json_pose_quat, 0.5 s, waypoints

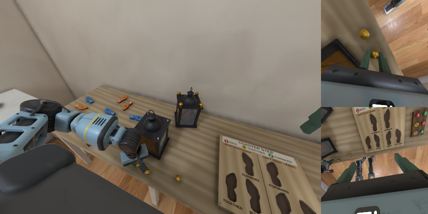R 438 -268 405, 0 0 -100, 0 -100 0, 110. L 336 226 26, -1 1 -100, -71 70 1, 24. Base. Head 23 40. Camera 172 33 592, 70 30 -65, 39 -92 0
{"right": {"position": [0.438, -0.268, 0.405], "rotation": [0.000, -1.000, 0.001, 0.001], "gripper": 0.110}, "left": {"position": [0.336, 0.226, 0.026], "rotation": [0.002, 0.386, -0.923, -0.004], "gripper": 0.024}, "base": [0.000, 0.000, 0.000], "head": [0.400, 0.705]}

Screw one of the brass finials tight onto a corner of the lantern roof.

{"right": {"position": [0.437, -0.268, 0.405], "rotation": [0.000, -1.000, 0.001, -0.001]}, "left": {"position": [0.346, 0.233, 0.152], "rotation": [0.002, 0.386, -0.923, -0.002], "gripper": 0.000}, "base": [0.000, 0.000, -0.001]}
